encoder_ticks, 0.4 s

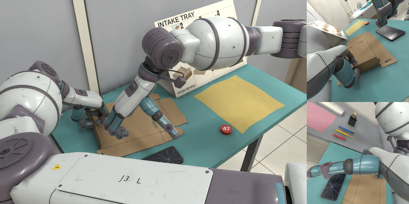R joints 91 24 -75 105 66 -73 7, 623 117 123, -5 -16 -99, 34 92 -17, 96, tips 130 -13 100, 33 100 130, 6 106 138. L joints 99 34 -90 61 122 -70 -86, 811 172 29, -1 -1 -100, 22 98 -1, 0, tips 24 -51 132, 27 -70 135, 9 -55 79. Torso joints 466. Base. Camera 164 459 710, 58 -50 -65, -66 -75 -1
3079,2324,1197,3247,2804,1215,2124,96,130,-13,100,33,100,130,6,106,138,3177,2439,1018,2746,3437,1252,1064,0,24,-51,132,27,-70,135,9,-55,79,466,0,0,2048

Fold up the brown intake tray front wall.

3080,2208,1173,3111,2777,1242,2109,113,114,-31,107,33,101,130,6,105,138,3209,2446,1005,2791,3395,1257,1120,1,27,-65,124,30,-55,126,9,-55,79,466,0,0,2048
